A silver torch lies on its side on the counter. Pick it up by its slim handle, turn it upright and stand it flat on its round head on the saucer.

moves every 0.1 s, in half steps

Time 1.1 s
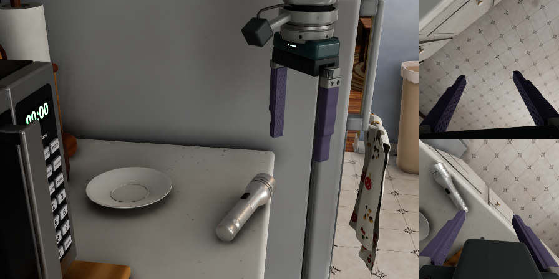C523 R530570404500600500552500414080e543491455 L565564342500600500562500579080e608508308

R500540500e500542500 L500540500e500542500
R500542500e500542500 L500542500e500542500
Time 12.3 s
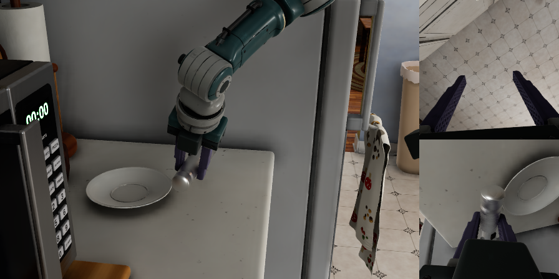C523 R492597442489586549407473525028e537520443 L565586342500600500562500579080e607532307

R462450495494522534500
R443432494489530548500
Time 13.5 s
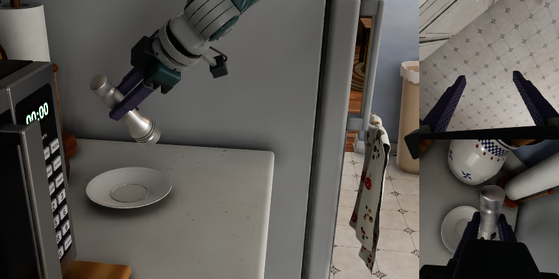C523 R462567440433565536497450587028e540509455 L565586342500600500562500579080e607532307

R490502519454522549500
R500516523453520545500
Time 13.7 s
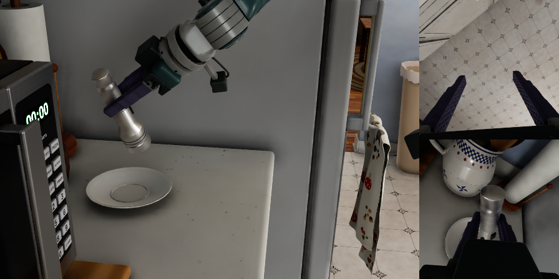C523 R461567441425558531511465593028e542507458 L565586342500600500562500579080e607532307

R507526527454518540500
R511532526461514533500
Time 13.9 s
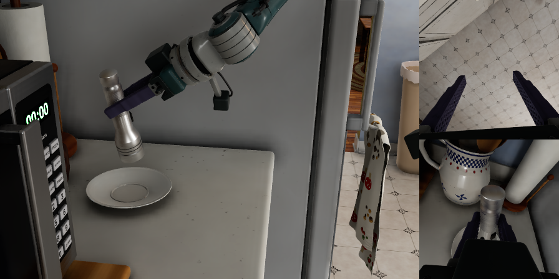C523 R461570444419551527521483596028e544508459 L565586342500600500562500579080e607532307

R512528522469510524500
R508518515481506515500
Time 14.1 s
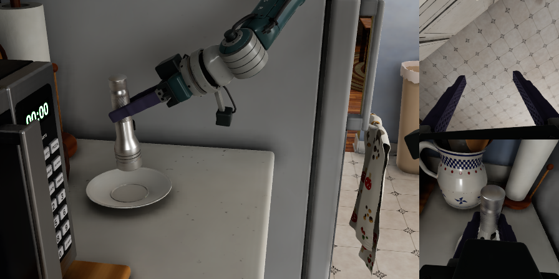C523 R463573446415547524525496597028e547510460 L565586342500600500562500579080e607532307

hold
hold
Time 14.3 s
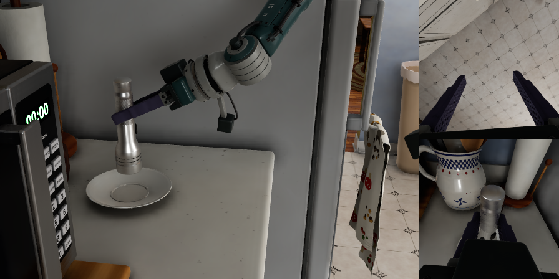C523 R463574447414545523526500597028e548511461 L565586342500600500562500579080e607532307

hold
hold
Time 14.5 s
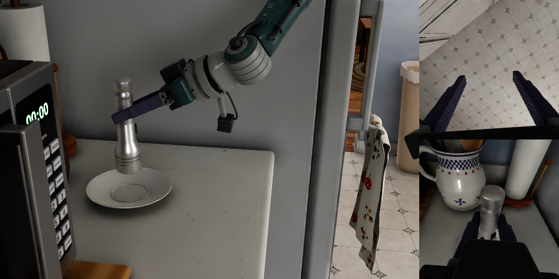C523 R463574447414545524526500596028e548511461 L565586342500600500562500579080e607532307

R500518500e500514494
R500536500
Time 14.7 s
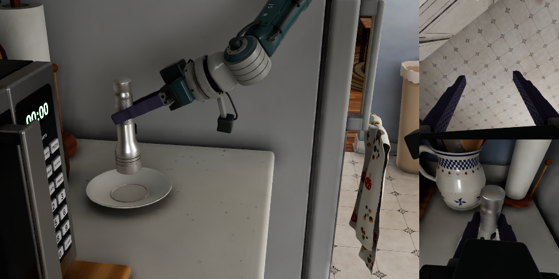C523 R463574447414545524526500596028e548512460 L565586342500600500562500579080e607532307

R501544498
R502540500
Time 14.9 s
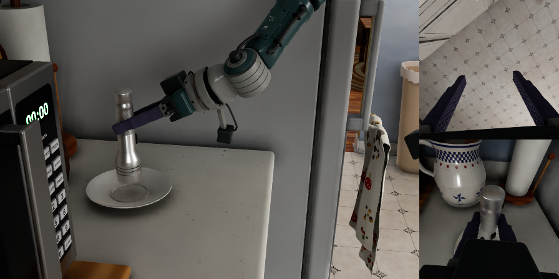C523 R463579447414545524526500596028e548516458 L565586342500600500562500579080e607532307

R500532500
R500524500
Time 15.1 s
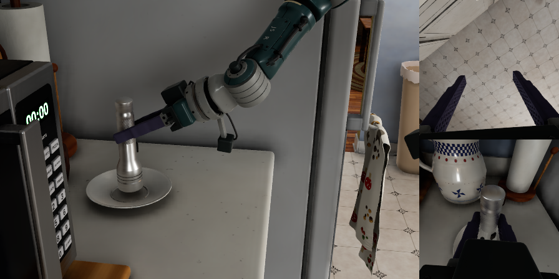C523 R463582447414545524526500596028e549520457 L565586342500600500562500579080e607532307

R500516500
R500510500
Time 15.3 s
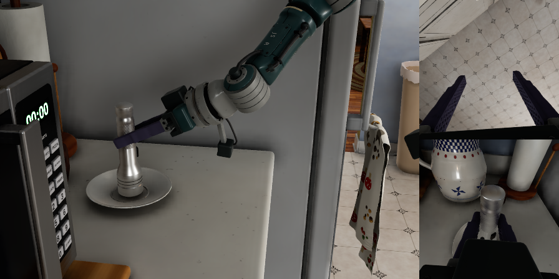C523 R463585447414545524526500596028e550521456 L565586342500600500562500579080e607532307

R500506500
hold
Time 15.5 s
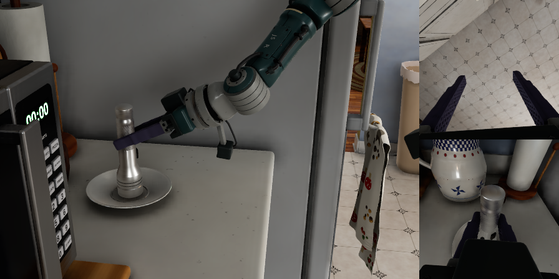C523 R463585447414545524526500596028e550522455 L565586342500600500562500579080e607532307

hold
R500504500500500500517
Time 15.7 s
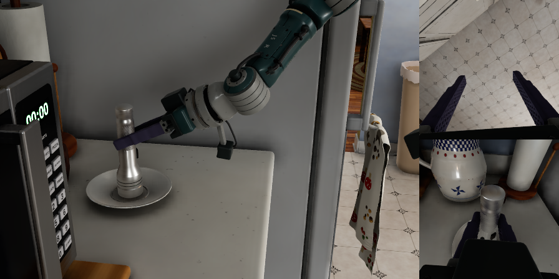C523 R463585447414545524526500596028e550522455 L565586342500600500562500579080e607532307

hold
hold
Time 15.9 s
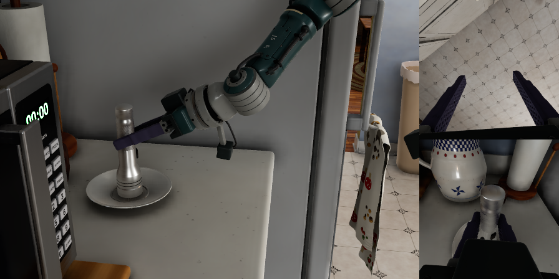C523 R463585447414545524526500596031e550522455 L565586342500600500562500579080e607532307

hold
hold
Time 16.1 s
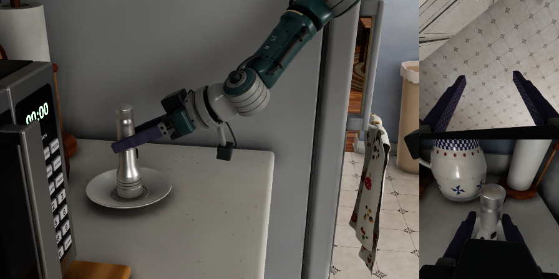C523 R463586447414545524526500596045e550522455 L565586342500600500562500579080e607532307

hold
R504498499500500500512
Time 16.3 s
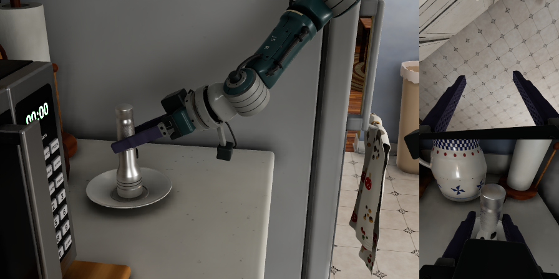C523 R463586447414545524526500596045e550522455 L565586342500600500562500579080e607532307

R516488496
R531476492
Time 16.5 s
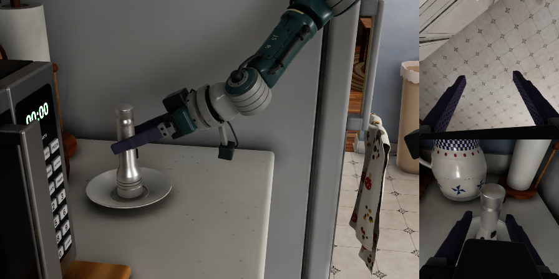C523 R464585447414545524526500596057e550521456 L565586342500600500562500579080e607532307

R545464489
R554456486
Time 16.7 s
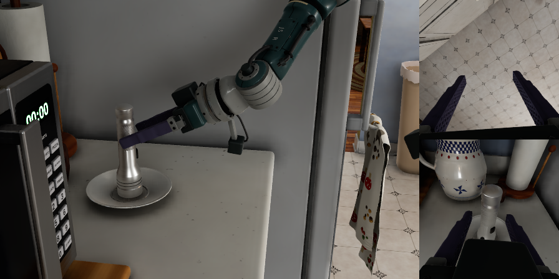C523 R469581446414545524526500596057e551517459 L565586342500600500562500579080e607532307

R560450485
R560448485
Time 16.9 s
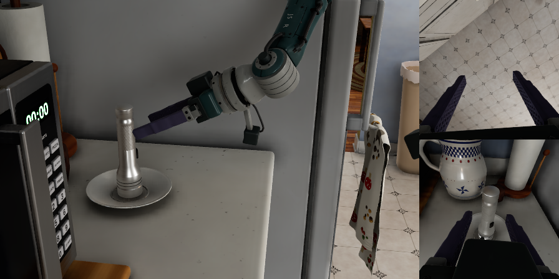C523 R475576444414545523526500597057e550511462 L565586342500600500562500579080e607532307

R552454487
R540462488
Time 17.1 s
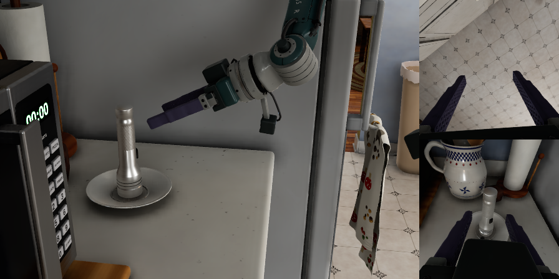C523 R479572443414545523526500597057e548505464 L565586342500600500562500579080e607532307

R523478492
hold
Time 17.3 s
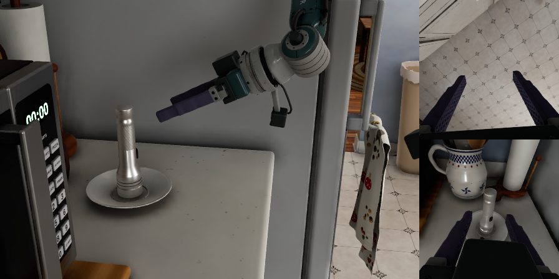C523 R483569441414545523526500597057e547501464 L565586342500600500562500579080e607532307

R500500502500500500500
hold
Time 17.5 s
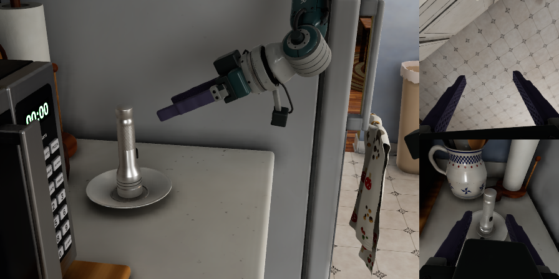C523 R483569441414545523526500596057e547501464 L565586342500600500562500579080e607532307

hold
hold
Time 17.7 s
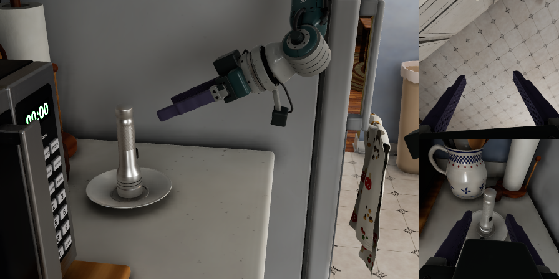C523 R483569442414545523526500597057e547501464 L565586342500600500562500579080e607532307

hold
hold
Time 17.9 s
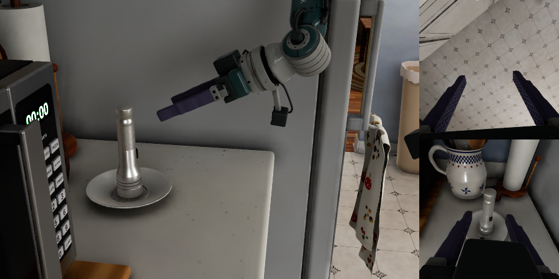C523 R483569442414545523526500597057e547501464 L565586342500600500562500579080e607532307

hold
hold
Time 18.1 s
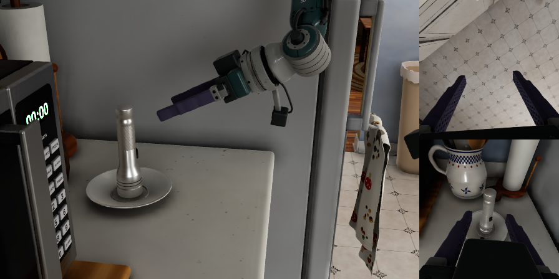C523 R483569442414545523526500597057e547501464 L565586342500600500562500579080e607532307

hold
hold
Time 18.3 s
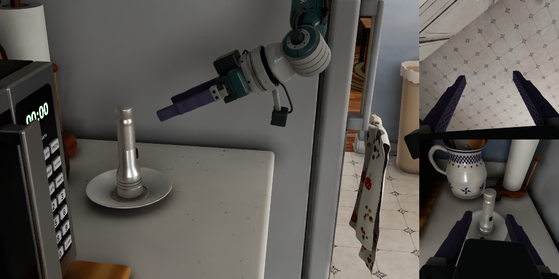C523 R483569442414545523526500597057e547501464 L565586342500600500562500579080e607532307

hold
hold
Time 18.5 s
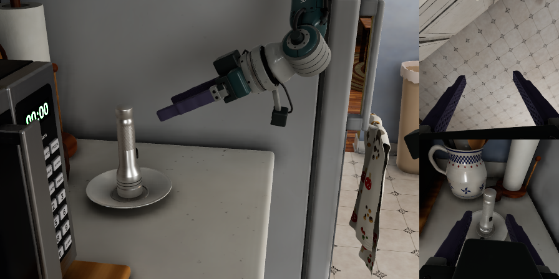C523 R483569442414545523526500597057e547501464 L565586342500600500562500579080e607532307

hold
hold
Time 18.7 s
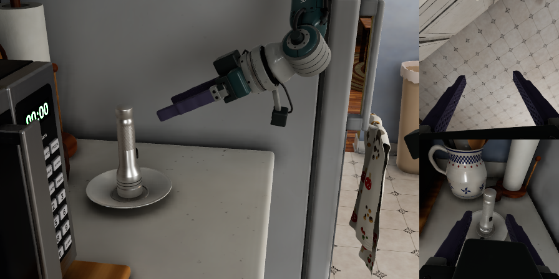C523 R483569442414545523526500597057e547501464 L565586342500600500562500579080e607532307

hold
hold
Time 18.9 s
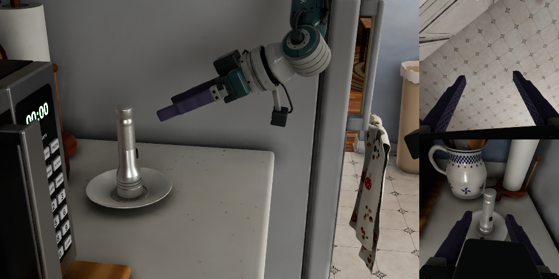C523 R483569442414545523526500597057e547501464 L565586342500600500562500579080e607532307

done
